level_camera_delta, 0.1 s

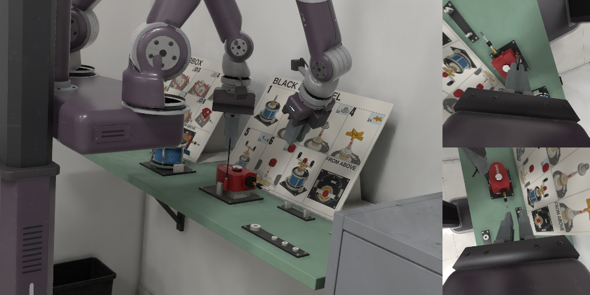R 187 320 1461, -17 79 58, 82 -22 53, 16. L 52 368 1553, -1 100 0, -100 -1 7, 2. Base. Camera 511, 2 24 97, 100 -8 0

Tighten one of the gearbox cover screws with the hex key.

R500500500 L499501500500556500498 B500500500
